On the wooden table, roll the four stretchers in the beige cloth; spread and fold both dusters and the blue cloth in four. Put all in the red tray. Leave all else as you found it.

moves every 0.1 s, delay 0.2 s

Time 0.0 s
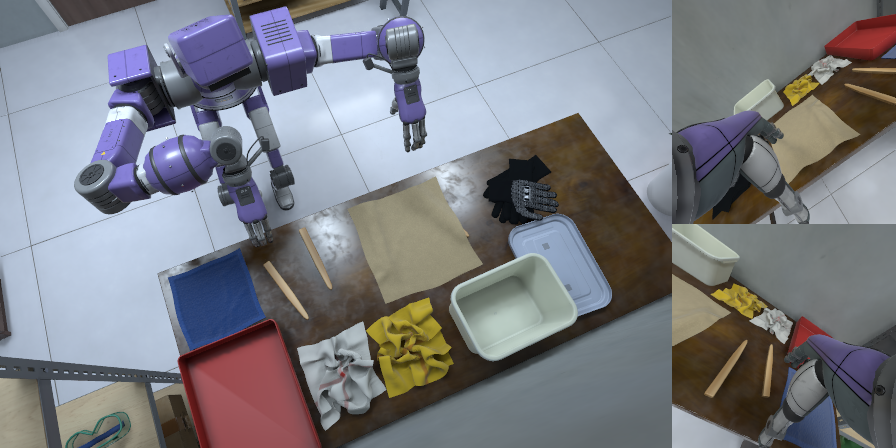C569 R453753352500600500533500406096t515488623i521606624m504606625r487607622e372718357 L542744411500600500467500595096t515512623i521394624m504394625r487393622e537748487

hold
B500501500
B500504500
B500509500
B500513500
B500518500
B500522500
B500525500
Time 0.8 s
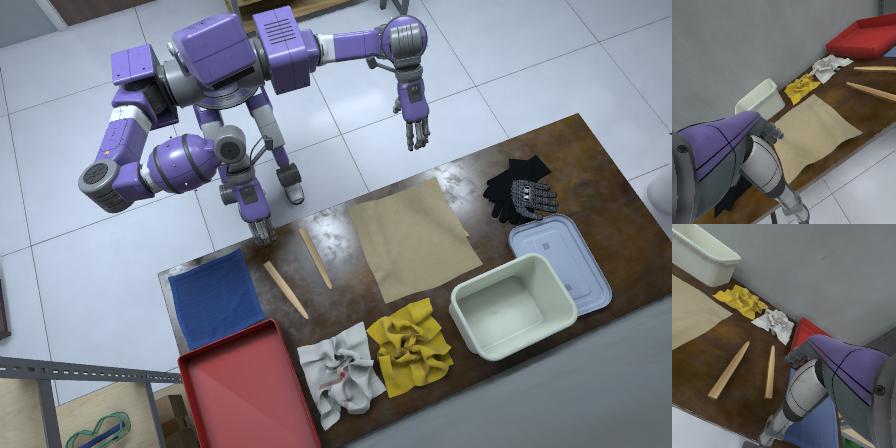C569 R456753353500600500533500406096t515488623i521606624m504606625r487607622e377718359 L546744412500600500467500595096t515512623i521394624m504394625r487393622e542748488

B500528500
B500532500
B500535500
B500537500
B500537500
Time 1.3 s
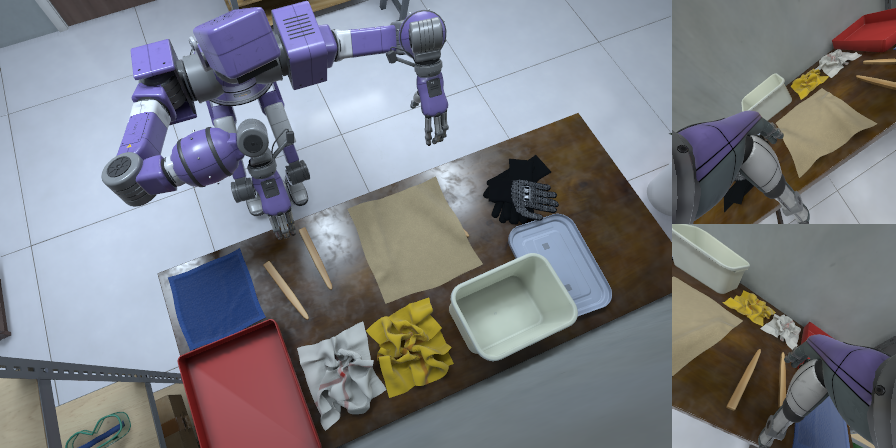C569 R470753358500600500533500406096t515488623i521606624m504606625r487607622e391718364 L559744417500600500467500595096t515512623i521394624m504394625r487393622e556748493

B500539500
B500539500
B500539500
B500540500
B500539500
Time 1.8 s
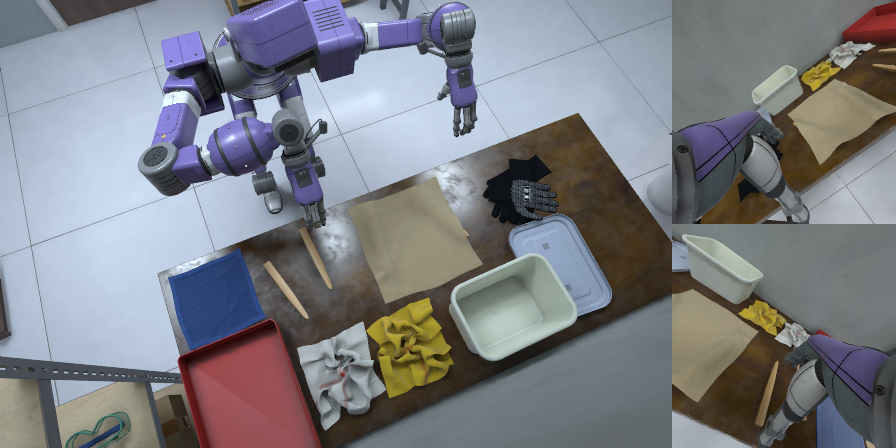C569 R489753364500600500533500406096t515488623i521606624m504606625r487607622e410718370 L578744424500600500467500595096t515512623i521394624m504394625r487393622e575748500

B500536500
B500535500
B500532500
B500530500
B500526500
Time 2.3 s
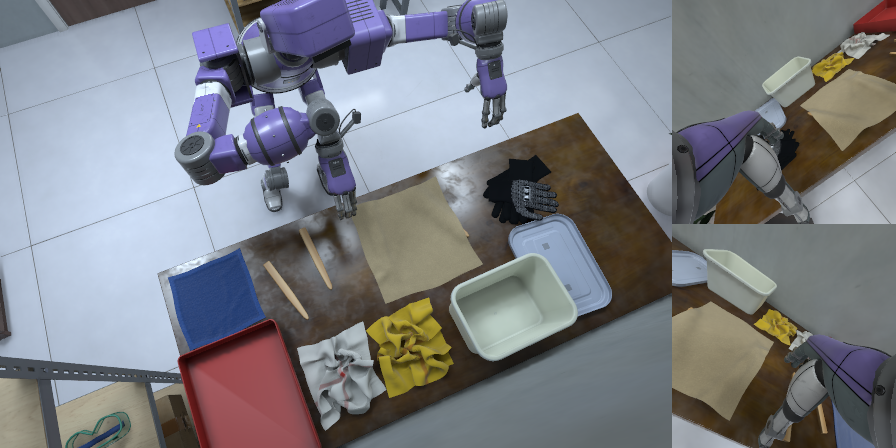C569 R507753371500600500533500406096t515488623i521606624m504606625r487607622e428718377 L597744430500600500467500595096t515512623i521394624m504394625r487393622e593748506

B500523500
B500519500
B500515500
B500510500
B500506500
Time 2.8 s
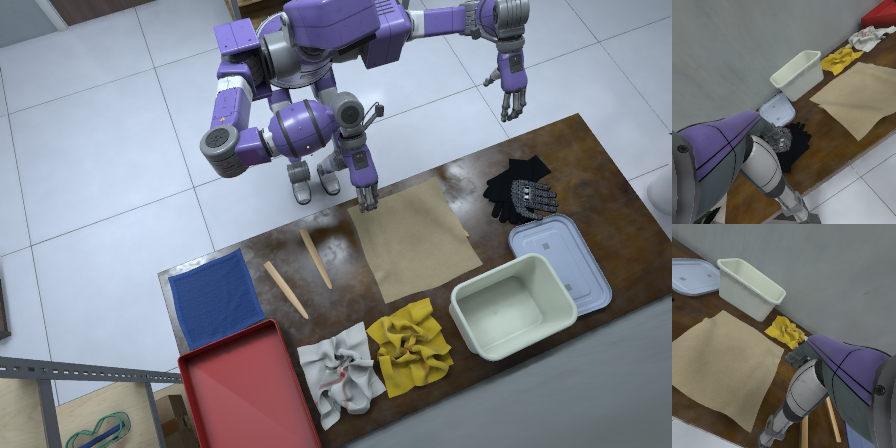C569 R520753375500600500533500406096t515488623i521606624m504606625r487607622e439718380 L609744434500600500467500595096t515512623i521394624m504394625r487393622e604748510

hold
hold
hold
hold
R501501501501500499500
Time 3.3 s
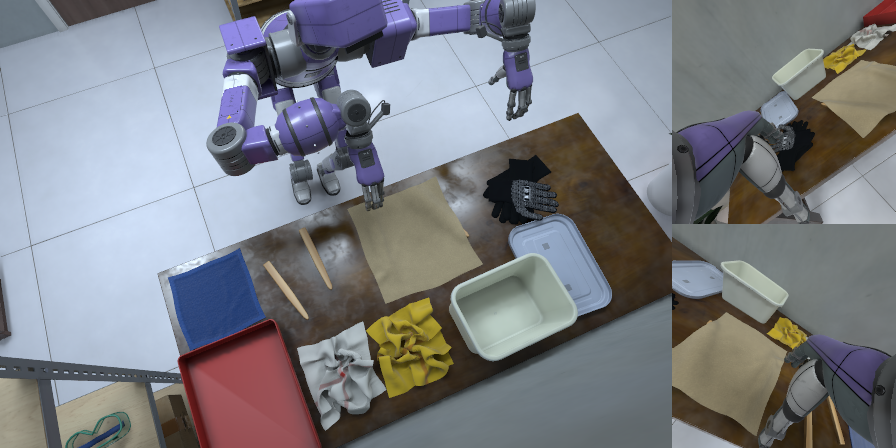C569 R521753375500600500533500406096t515488623i521606624m504606625r487607622e440718381 L610744435500600500467500595096t515512623i521394624m504394625r487393622e605748510

R502503504504500498500
R504506508508501497500e499504499
R506508511511501495500e497504499
R508509515514501493500e497506499
R510508519518502491500e495508498
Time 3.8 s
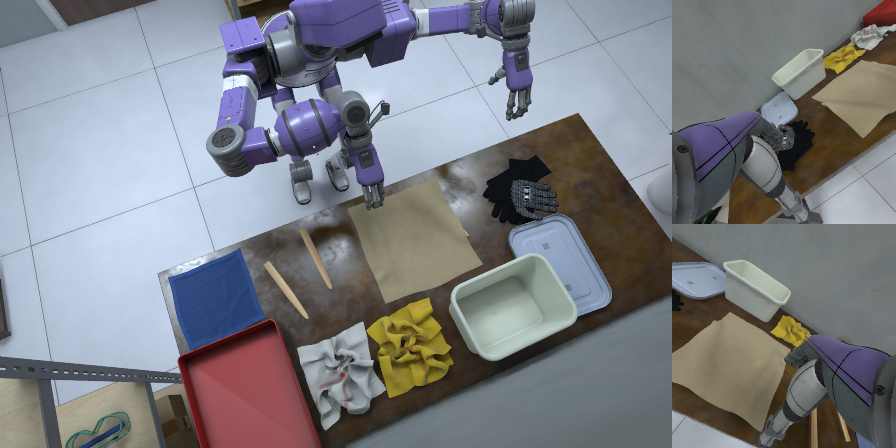C569 R522755378504600508532506405096t515488623i521606624m504606625r487607622e440720380 L610744435500600500467500595096t515512623i521394624m504394625r487393622e605748510

R511508524522504489500e494507498
R513505527526505488500e495508499
R514502530530507488500e493512498
R515495531533509487500e492514498
R516491532538511486500e490517498
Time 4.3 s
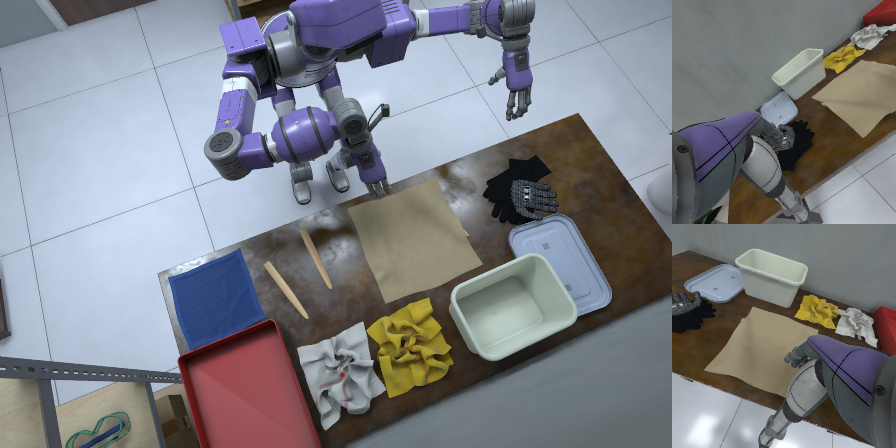C569 R530757393525585547530540413096t515488623i521606624m504606625r487607622e437724380 L610744435500600500467500595096t515512623i521394624m504394625r487393622e605748510

R518481530542514486500e491514499
R517473525546516486500e489517499
R516466517549518487500e489517500
R516458507553520489500e489520500
R515451494557521490500e488518501
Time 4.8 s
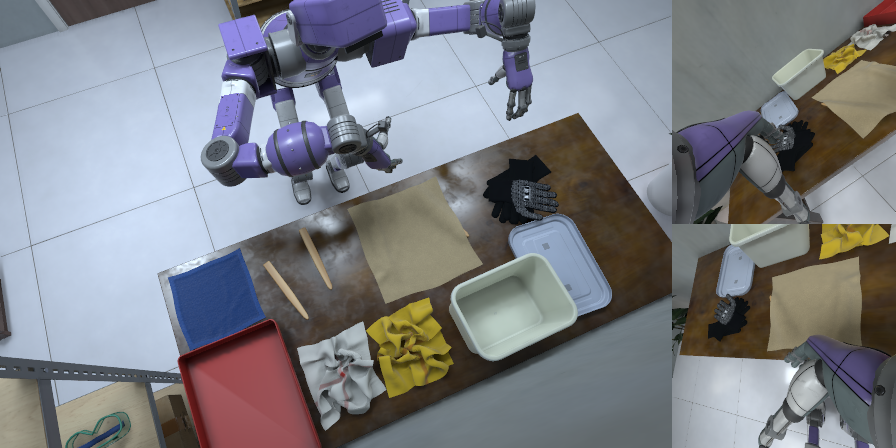C569 R539747408553531579528582450096t515488623i521606624m504606625r487607622e432732379 L610744435500600500467500595096t515512623i521394624m504394625r487393622e606748510

R511453479560522491500e486520502
R507454462562523493500e485520503
R503460447566523495500e487521503
R498469432570523496500e486521504
R493482422570523496500e486520505
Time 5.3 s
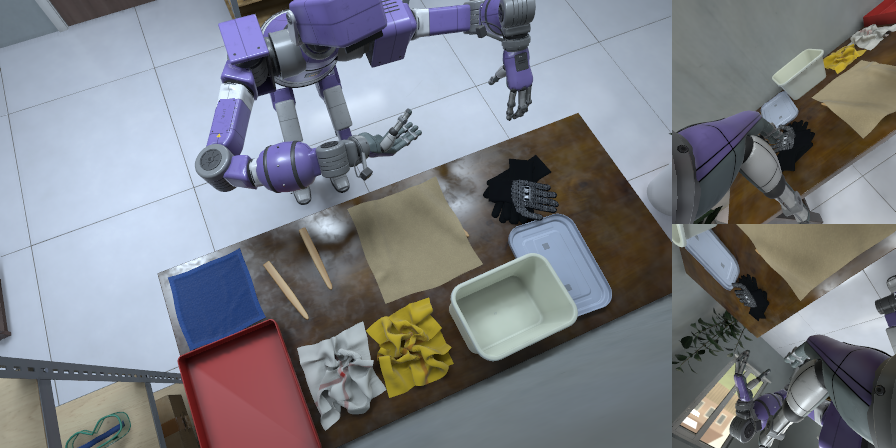C569 R546720397578451538538586534096t515488623i521606624m504606625r487607622e426742380 L610744435500600500467500595096t515512623i521394624m504394625r487393622e605748510

R487497415570523496500e488518505
R483513415568522496500e488517505
R479527417565522496500
R476537423561523498500
R473544430557524500500e495506503
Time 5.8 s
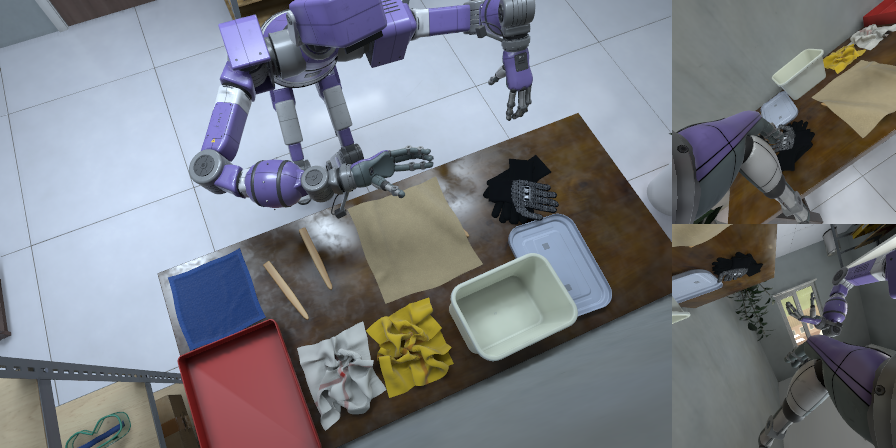C569 R539719347568468433569495572096t515488623i521606624m504606625r487607622e420750382 L610744435500600500467500595096t515512623i521394624m504394625r487393622e606748510

R472547442550523503500e498504502
R472548455544521507500e501501500
R471545464541519510500e503496498
R471540477537515513500e505493497
R473532490533510515500e506490497
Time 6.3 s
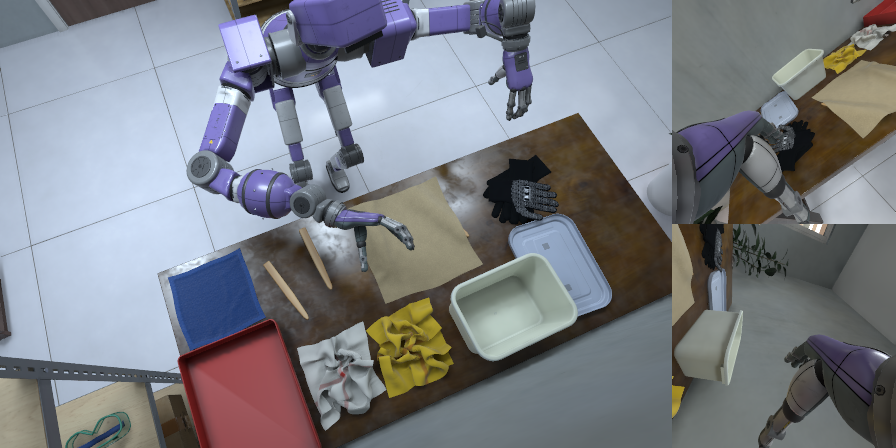C569 R524743319537538415589459520096t515488623i521606624m504606625r487607622e419751383 L610744435500600500467500595096t515512623i521394624m504394625r487393622e605748510

R474525502531505516500e506489497
R475519511530500515500e506488497
R475512518529495514500e506488497
R475506522525492512500
R473501525522489510500
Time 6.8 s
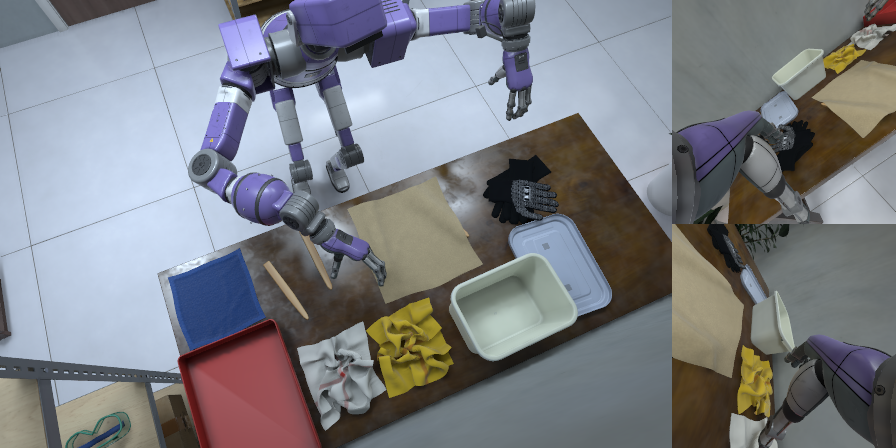C569 R510760319512585449598482492096t515488623i521606624m504606625r487607622e422745381 L610744435500600500467500595096t515512623i521394624m504394625r487393622e605748510

R471497523520488508500
R468494520517487507500
R465494517514488506500
R462494514511489504500
R462495511509490503500
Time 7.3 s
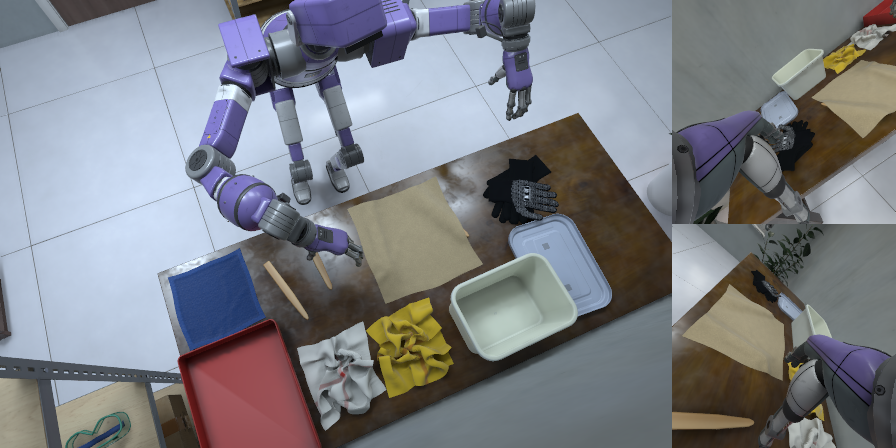C569 R494759332504599484599498510096t515488623i521606624m504606625r487607622e420741381 L610744435500600500467500595096t515512623i521394624m504394625r487393622e605748510

R463496508507491503500
R468497506505493502500
R473497505504494502500
R480498504503496501500
R487498502502497501500
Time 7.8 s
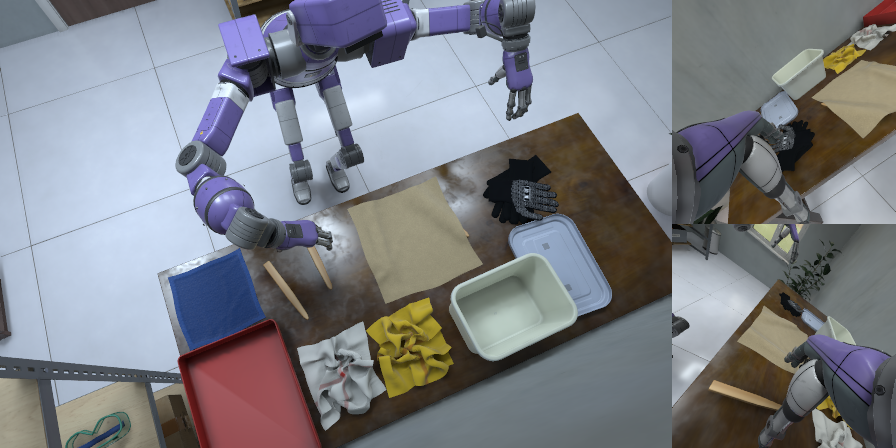C569 R476757338501600498597500526096t515488623i521606624m504606625r487607622e414739383 L610744435500600500467500595096t515512623i521394624m504394625r487393622e605748510

hold
R499500500
hold
hold
R500500500
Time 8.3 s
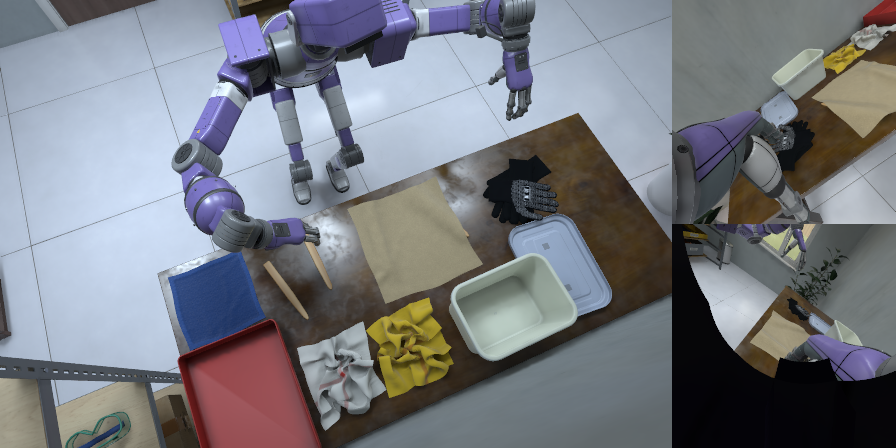C569 R471757339500600500595500530096t515488623i521606624m504606625r487607622e413739383 L610744435500600500467500595096t515512623i521394624m504394625r487393622e605748510

L501502499500500501500
L502505497499499502500
L503509495499498504500e499509498
L503513493499497506500e499513495
L503517490499496507500e499516492
L502521486498496509500e499518489
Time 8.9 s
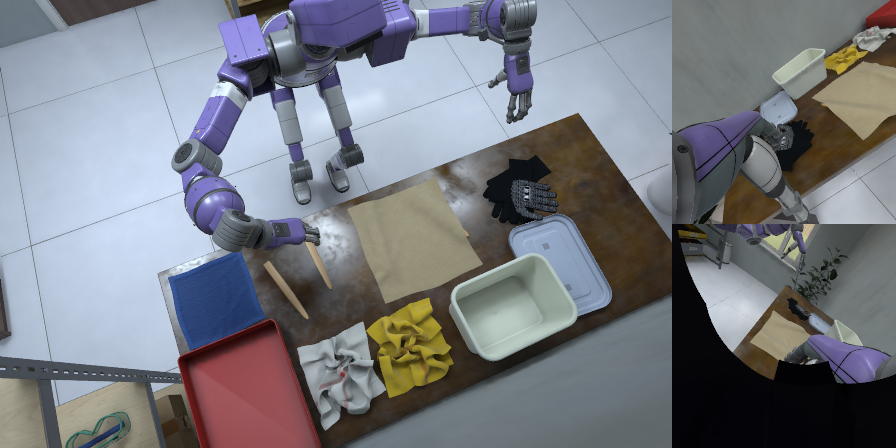C569 R471756339500600500596500530096t515488623i521606624m504606625r487607622e413739383 L611748432493600499464499593096t515512623i521394624m504394625r487393622e605751509

L501523482498496510500e498521487
L499526477498497511500e497523484
L495528472498498511500e496524479
L490530466499498511500e496524475
L484530461499499511500e495523470
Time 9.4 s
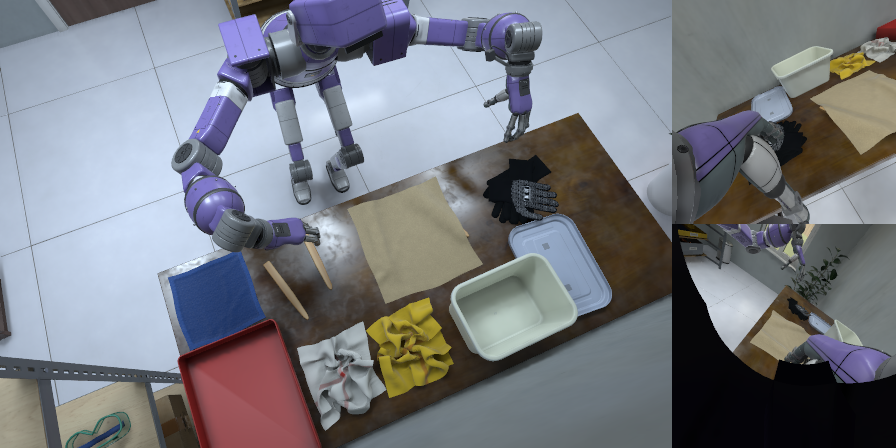C569 R471756339500600500596500530096t515488623i521606624m504606625r487607622e413739383 L610761421475597495460494591096t515512623i521394624m504394625r487393622e604762502

L477529456499501511500e494522465
L471526452500502510500e492519461
L463523447500503508500
L456519444500505506500
L450516444501506504500e488507451
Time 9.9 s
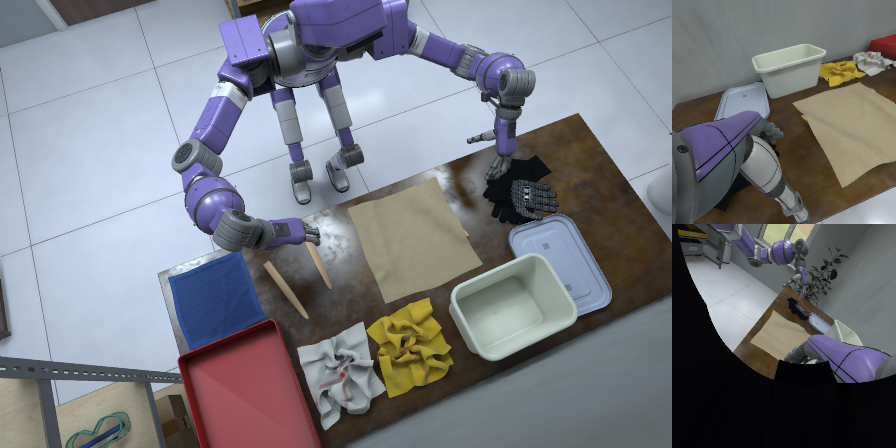C569 R471756339500600500596500530096t515488623i521606624m504606625r487607622e413739383 L597774399459591496463487592096t515512623i521394624m504394625r487393622e601772483

L445511445501507501500e488500450
L442506449500507499500e486495451
L439502452500508496500e484490451
L441499458500508494500e483485454
L442498462499508492500e482482456
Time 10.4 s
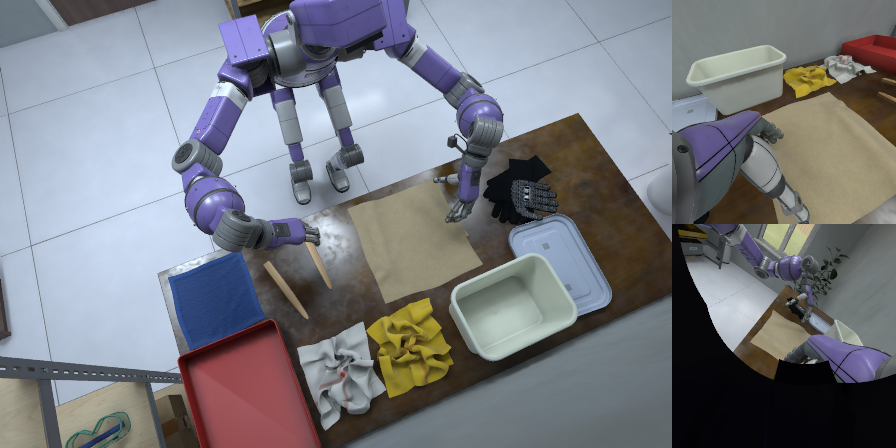C569 R471756339500600500596500530096t515488623i521606624m504606625r487607622e413739383 L565779369459591505477485596096t515512623i521394624m504394625r487393622e594771456

L444497466498508490500e482479460
L450496472497507489500e482478465
L455495476497506488500e482476468
L461496480497505488500e483476473
L466496483496504488500e484477477
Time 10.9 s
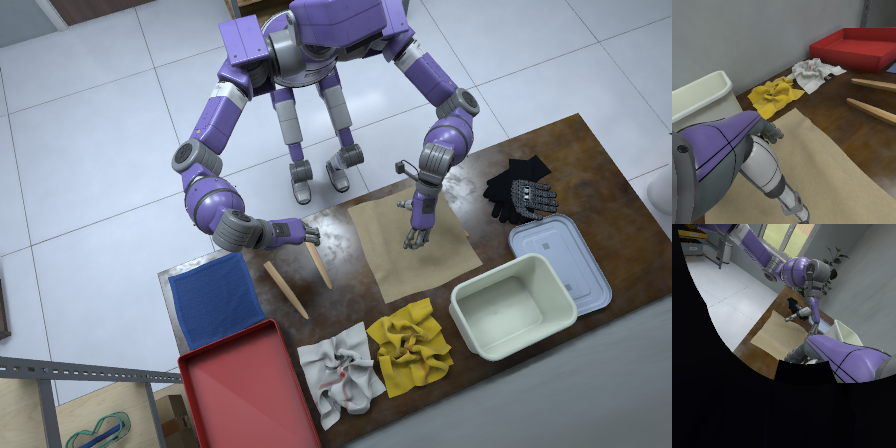C569 R471756339500600500596500530096t515488623i521606624m504606625r487607622e413739383 L541777355476597506487490599096t515512623i521394624m504394625r487393622e584760435

L473496486496504489500e485479481
L479497490497503490500e487482485
L484497492497502492500e490484489
L488498493497502493500e492488492
L492498495498501496500e495492495
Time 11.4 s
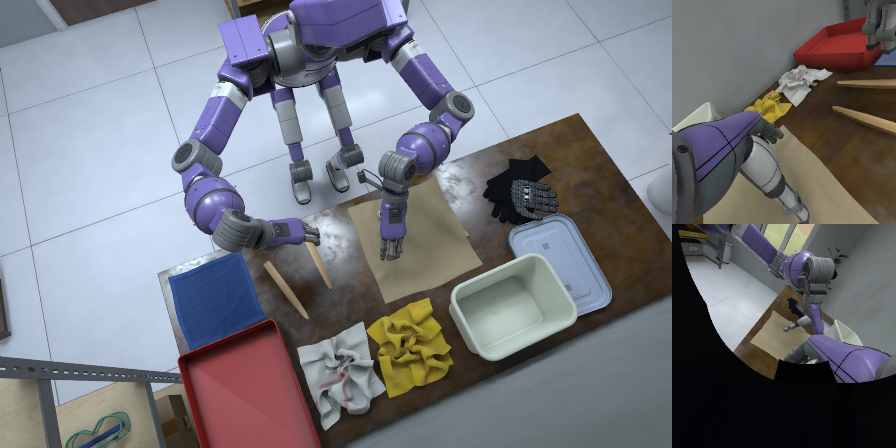C569 R471756339500600500596500530096t515488623i521606624m504606625r487607622e413739383 L529776348496600502492498600096t515512623i521394624m504394625r487393622e577749426

L496499498499501498500
hold
hold
hold
Lr500504501
Li501500500m501500500r500524499
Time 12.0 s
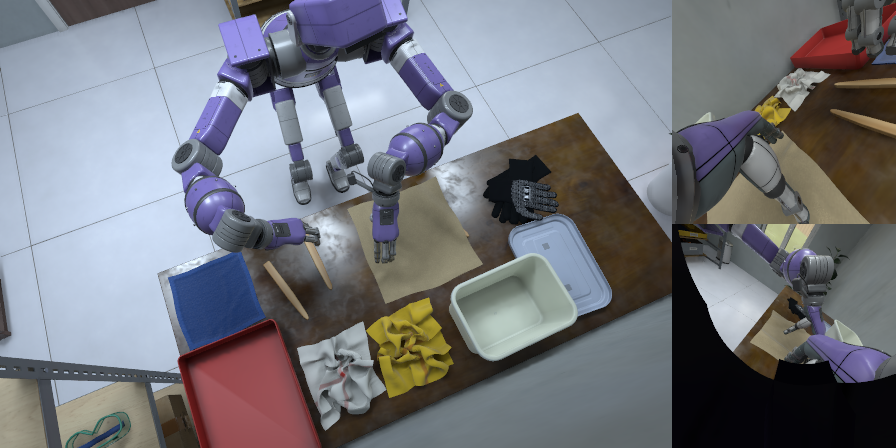C569 R471756339500600500596500530096t515488623i521606624m504606625r487607622e413739383 L527775346500600500493500600096t515512623i521394624m504394625r487393622e575747424

Li502500500m502500500r501557481
Li502500500r502559455
Lr503537450
hold
hold
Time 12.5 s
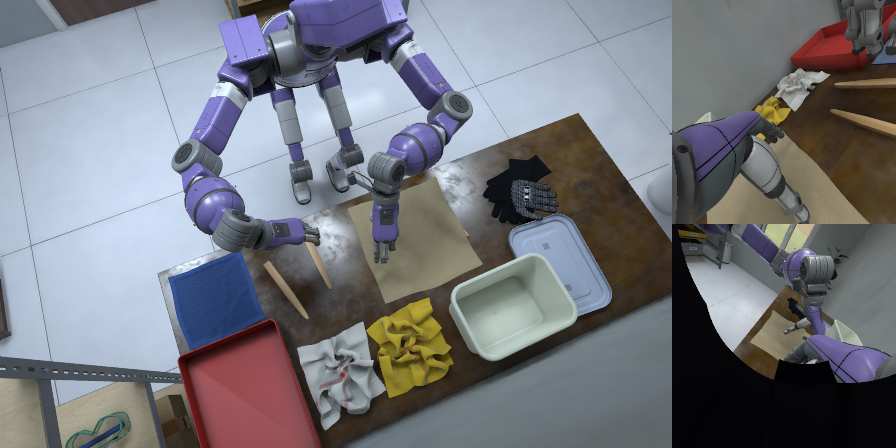C569 R471756339500600500596500530096t515488623i521606624m504606625r487607622e413739383 L527775346500600500493500600096t515512623i523394624m506394625r489459581e575747424

Lr500500495
Rt500501500i500499500r500499500 Lt500499500i501501500m500501500r500499496
Rt500507502i500496501m500498500 L499502500500499500500
Rt500503501i500498501m500497500r500497500 L499504499500498500500t500497501i500503501m500504500
Ri500498501m500496500r500497500 L498506499500497500500t500497501
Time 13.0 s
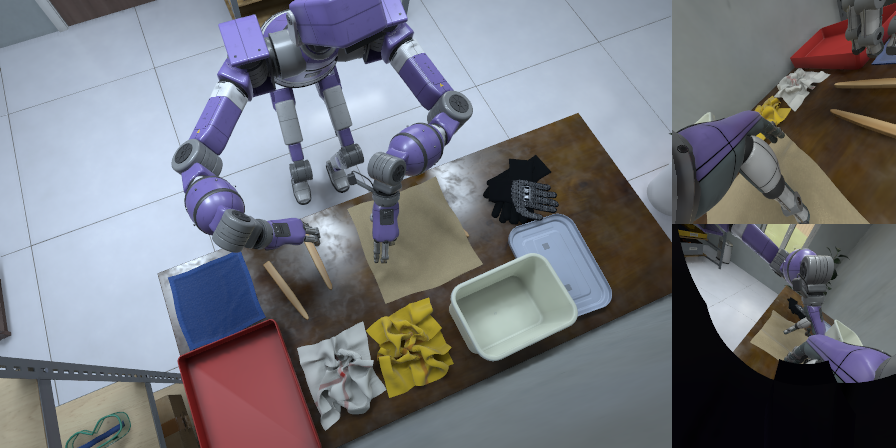C569 R471756339500600500596500530096t515490624i521604625m504606625r488606622e413739383 L527775346500600500493500600096t515511623i524396624m506394625r490460566e575747424

Rt500502500i500496500m500497500r500497500 L498507499500496500500t500494501i500505501m500503500
Rt500503501i500497501m500499500r500496500 L498508499500496500500t500496501i500502501
Rt500514502i500493501m500497500r500494500 L499508499500496500500t500487502i500507501m500506500r500500498
Rt500502500i500498500m500497500r500498500 L499508499500497499500t500497500i500503500m500503500r500501500
Rt500501499i500498499m500495500r500495500 L499508499500497499500t500498499m500505500r500500501
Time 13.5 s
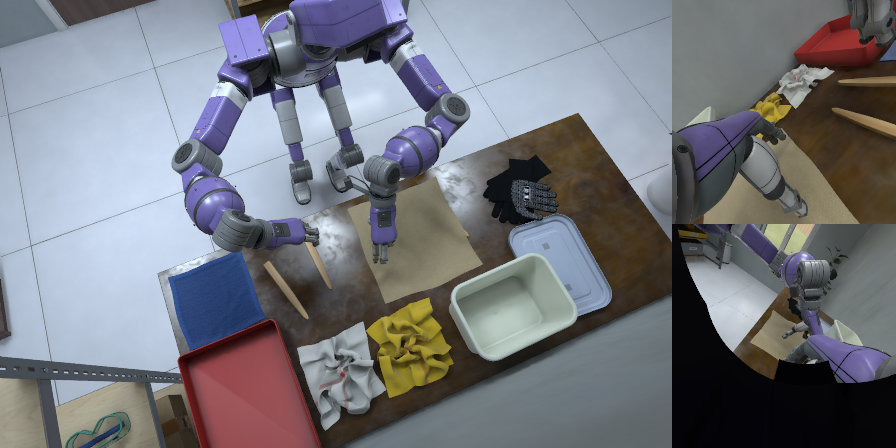C569 R471756339500600500596500530089t515496625i521599626m504602625r488600622e413739383 L526779346500600500486500599089t515504625i524401626m506399625r490459565e574749424

Rt500498499i500499499m500495500 L498508498500496500500t500501499i500501499m500505500
Rt500502499i500497499m500495500r500495500 L498507498500496500500t500498499i500503499
Rt500503500i500496500m500495500r500496500 L498507499500496500500t500495500i500503500m501505500
Rt500504500i500495500m500495500r500495500 L499507499500496500500t500495500i500505500m501505500
Rt500504500i500495500m500495500r500496500 L499508499500497500500t500495500i500505500m500505500
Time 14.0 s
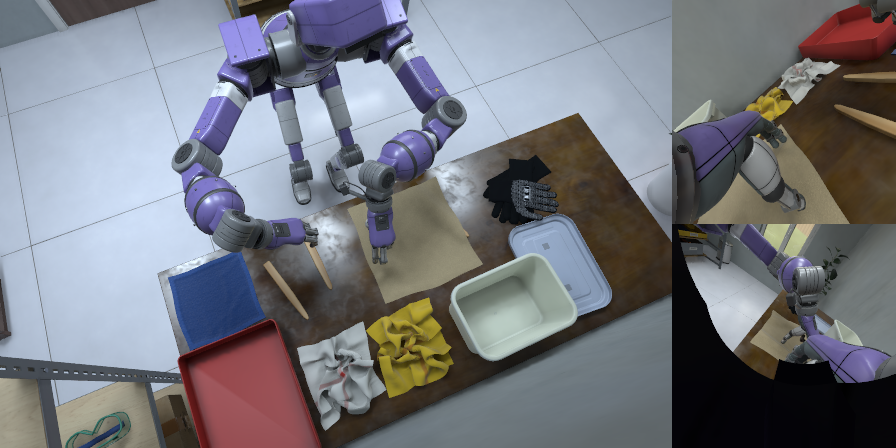C569 R471756339500600500596500530078t515500625i521593625m504594625r488593622e413739383 L525783345500600500480500598077t515499624i524406625m506407625r490459566e572751423

Rt500504500i500495500m500495500r500495500 L498508499500497500500t500495500m500505500
Rt500504500i500496500m500495500 L498507499500496500500t500495500i500505500m500505500
Rt500504500i500495500m500495500r500495500 L498507499500496500500t500495500i500505500m500505500
Rt500504500m500496500 L498508499500496500500t500496500i500505500m500505500
Rt500504500i500495500m500495500r500495500 L499508499500497500500t500496500i500505500m500505500
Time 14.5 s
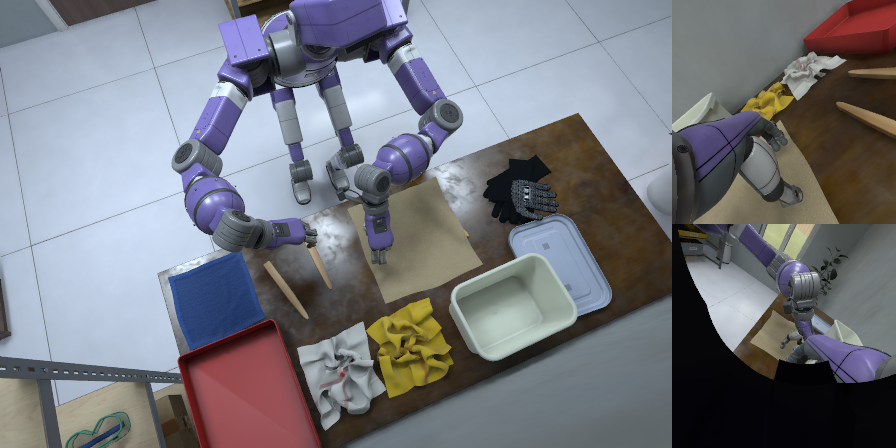C569 R471756339500600500596500530065t515506625i521586625m504586625r488586622e413739383 L524787345500600500473500596062t515491624i523414625m506415625r490459566e570753422

Rt500504500m500496500 L499508498500497500500t500496500i500505500m500505500
Rt500504500i500496500m500496500r500496500 L498507499500497500500t500496500i500505500m500505500
Rt500504500 L498505499500497500500t500496500i500505500
Rt500503500i500498500 L499503499t500495500i500503500m500503500r500500499
Rt500514498i500492499m500496499 L500502499500499500500t500501500i500501500m500501500
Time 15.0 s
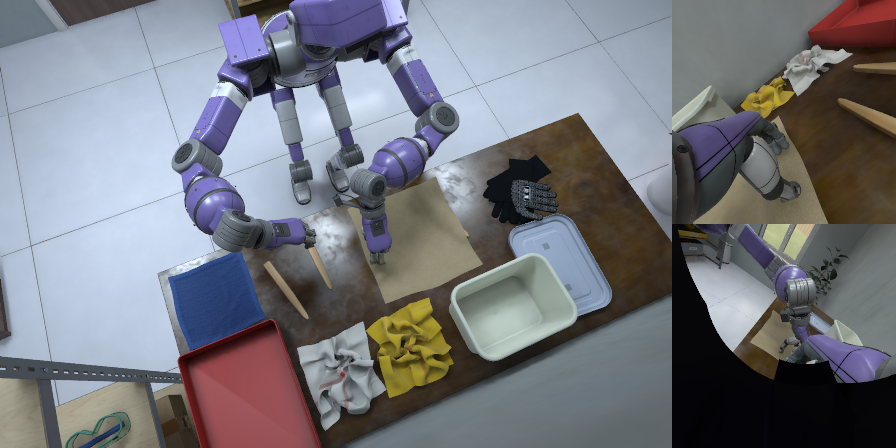C569 R471756339500600500596500530053t515512625i521580625m504580625r488580622e413739383 L523791344500600500468500595048t515485624i523422625m506423625r490459566e568755421

Rt500501500i501500500m500499500 L500501500t499500500m500499500
Ri500502500 Lt499500500m500499500
Lt500499500r500500501
Rt500498500m500501500
L500502500
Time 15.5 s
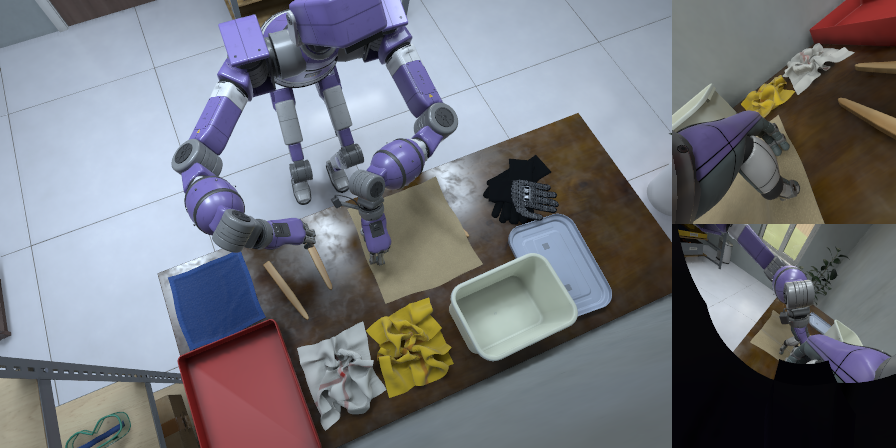C569 R471756339500600500596500530049t515514625i521579625m504579625r488580622e413739383 L523791344500600500467500594046t515484624i523423625m506423625r490459566e567755421

L500504500
L500505500
L501504500
L501505500
L500505500e501499500
L500505500
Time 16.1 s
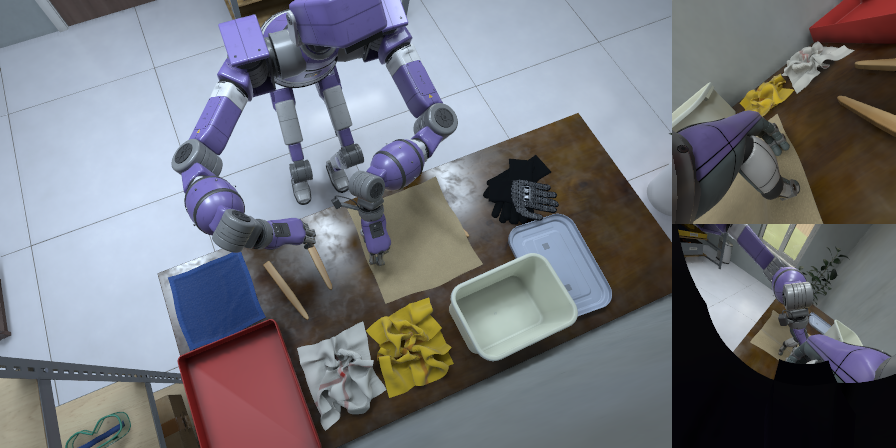C569 R471756339500600500596500530050t515514624i521579625m504579625r488580622e413739383 L524793344500600500467500594046t515484624i523423625m506423625r490459566e567756422

L500504500
L500504500
L500505500
L500505500
L500505500
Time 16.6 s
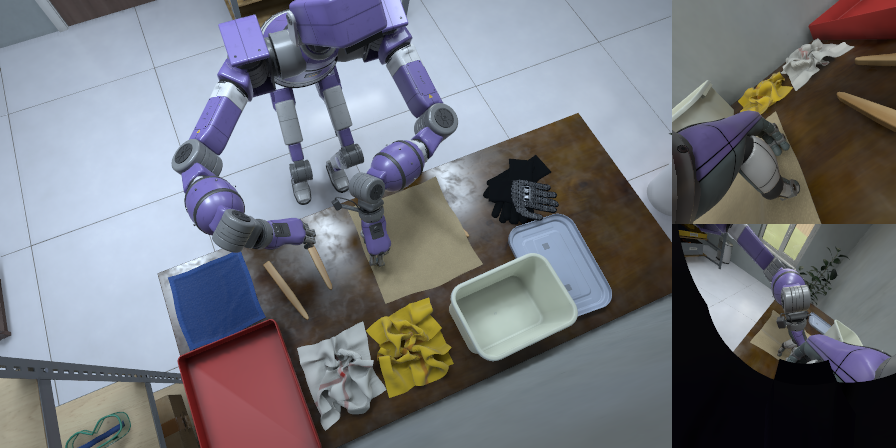C569 R471756339500600500596500530050t515514624i521579625m504579625r488580622e413739383 L524795344500600500467500594046t515484624i523423625m506423625r490459566e568756422

L500500500
Li500501500
hold
hold
hold
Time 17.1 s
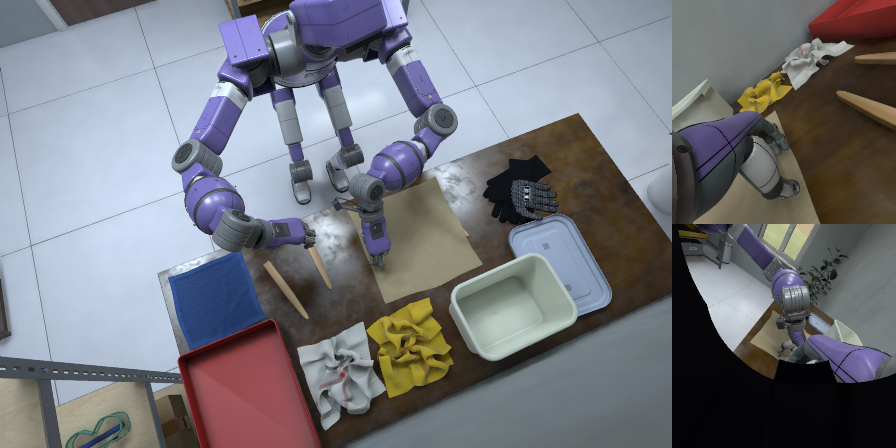C569 R471756339500600500596500530050t515514624i521579625m504579625r488580622e413739383 L524796344500600500467500594045t515484624i523423625m506423625r490459566e568757422

hold
Li501500500
L500502501
hold
L500503500
hold
L500504500
Lt500499500
Lt501485498i499507499m500507499r500500498
Lt502472493i498514497m499513496r500500497
Lt503466489i498517496m499517495
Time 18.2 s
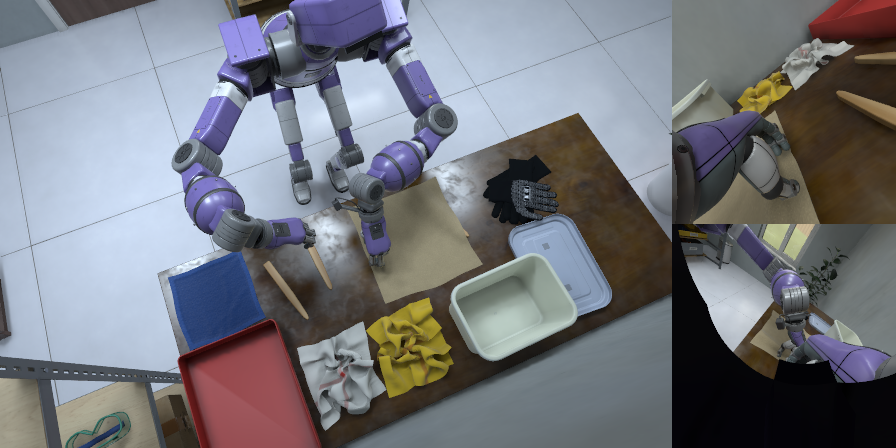C569 R471756339500600500596500530050t515514624i521579625m504579625r488580622e413739383 L523796344500600500467500594035t515477624i524427625m506427625r490459565e568757422

Lt502477492i499513497m500513496r500500497
Lt500496500i500505500m500505500r500500497
L500502500t499506504i500502501m500500502r500500497
L500503500t499509505i500501502m500498503r500500497
Lt499509504i501500501m500498502r500500497
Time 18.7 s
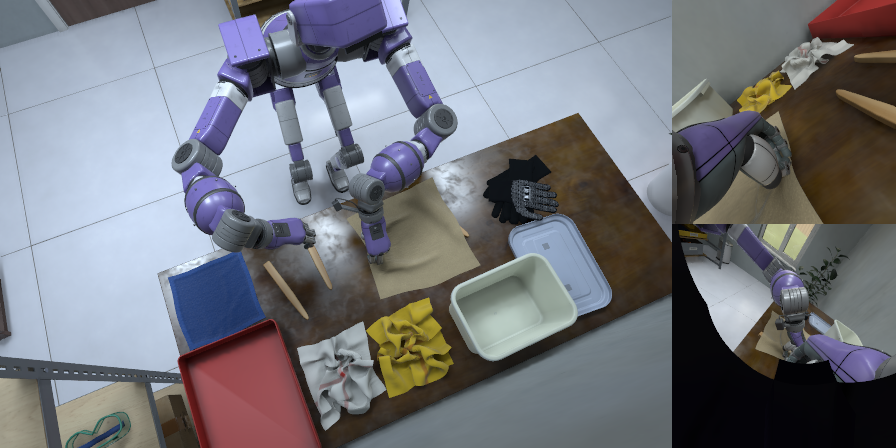C569 R471756339500600500596500530050t515514624i521579625m504579625r488580622e413739383 L524796344500600500467500594000t516455618i522439623m506440622r490459561e568757422

Lt499507503i501499501
Lt500504502i501499501m500500501
Lt500507502i501496501m500497501r500500502
Lt500512503i501492502m500493502r500501505
Lt499515502i500490501m500491501r500501506
Lt500515502i500490501r500500506
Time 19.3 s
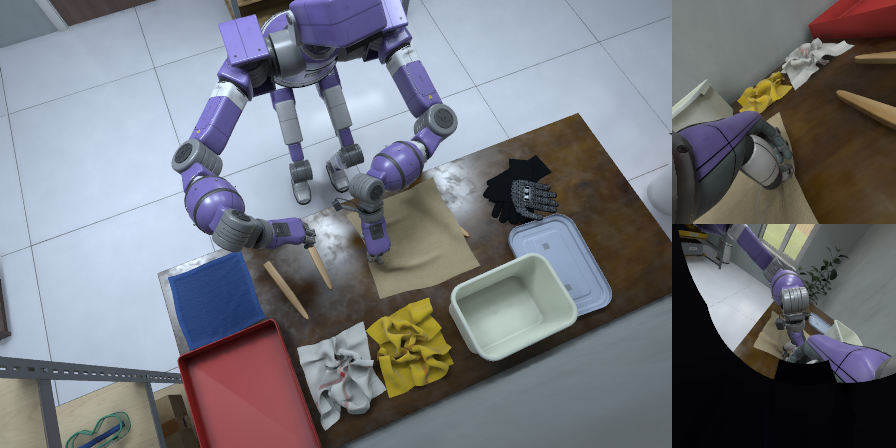C569 R471756339500600500596500530050t515514624i521579625m504579625r488580622e413739383 L523796344500600500467500594010t515463622i523439624m506437624r490460560e568757422

L500504500t499514502i500491501m501493501
Lt500510501i501492501
Lt500509501i501494501
L501504501t501501501i500501501m500502501
Lt501489498i500503500m500504499r500500499
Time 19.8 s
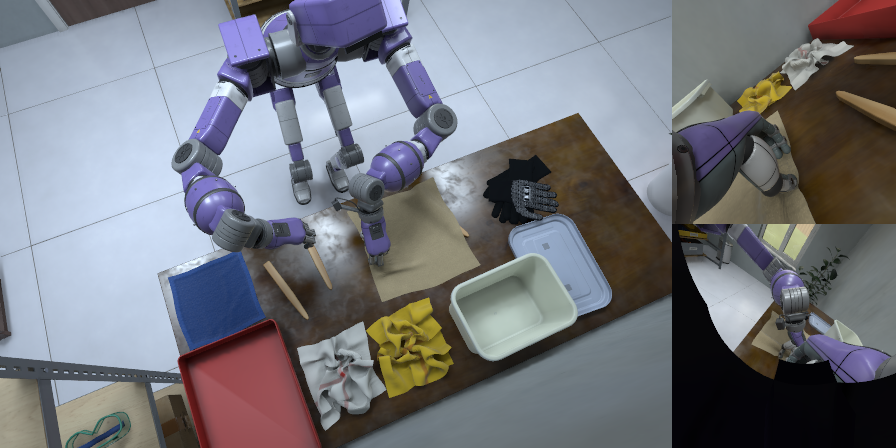C569 R471756339500600500596500530050t515514624i521579625m504579625r488580622e413739383 L523796344500600500467500594034t515478624i524429625m507429625r490460566e567757422

Lt503473492i499511497m499511496r500500497
Lt505460483i498519494m499518492
L500503500t504466483i498519494m499516493r500500497
Lt502482491m500510496r500500497
L500502500t501488495i499510497m500507498r500500497
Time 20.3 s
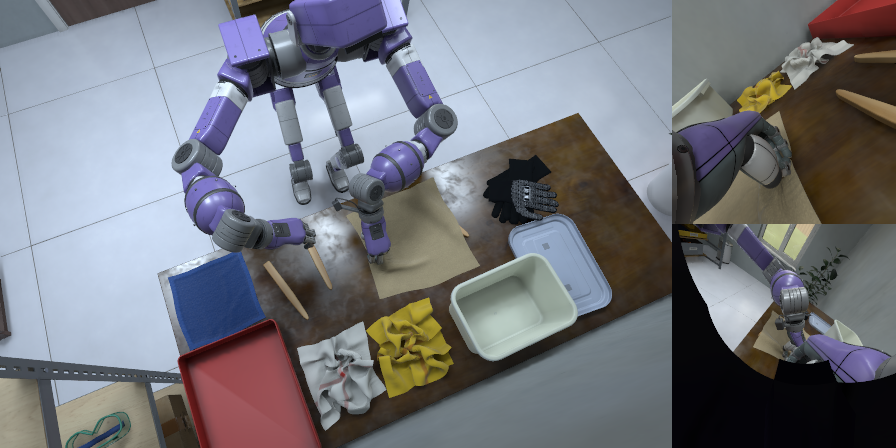C569 R471756339500600500596500530050t515514624i521579625m504579625r488580622e413739383 L524796344500600500467500594000t518451617i523439623m506442621r490460563e568757422

L500503500t500495499i499507499m500504501r500500497
Lt499500502i499505500m500501502r500500497
L500504500t498504503i499503500m500499502
Lt498504503
Lt498507502i500500501m500497501r500500501
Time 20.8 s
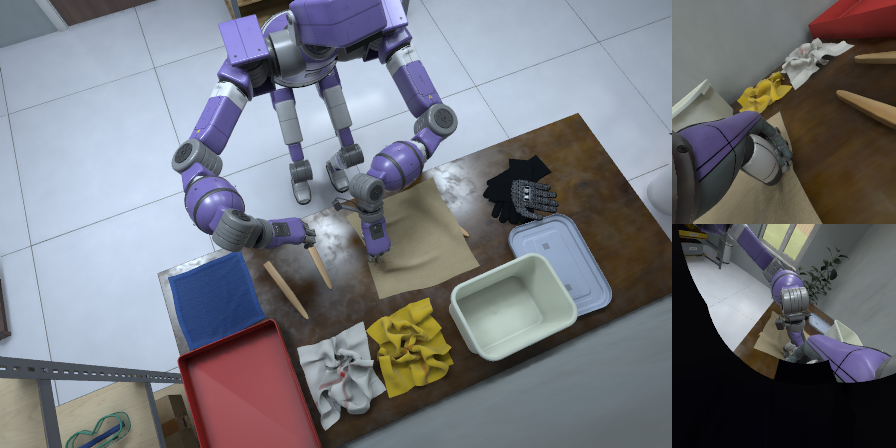C569 R471756339500600500596500530050t515514624i521579625m504579625r488580622e413739383 L524796344500600500467500594000t517454620i523441624m506444623r490460558e568757422

Lt499512503i501497501m500495502r500500505
L500504501t499514504i501495502m500493503r500501506
Lt499513503i501494502m500495502r500500506
L500504501t499512503i501494502m500495502
Lt499509502i501497501m501499501
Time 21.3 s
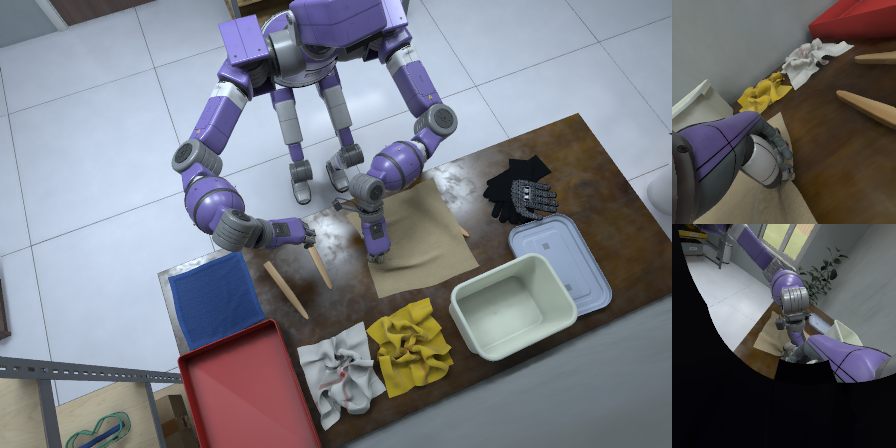C569 R471756339500600500596500530050t515514624i521579625m504579625r488580622e413739383 L523796344500600500467500594008t515463623i523440624m506439625r490460564e568757422

L500504500t500508502i501497502
Lt500502501i501501501m500503500
L500504500t501491498i499503499m499504498r500500499
Lt503474490i498511495m499512494r500500497
Lt504466483i497516493m499515492
L500502500t504471483i498514493m499514493r500500497
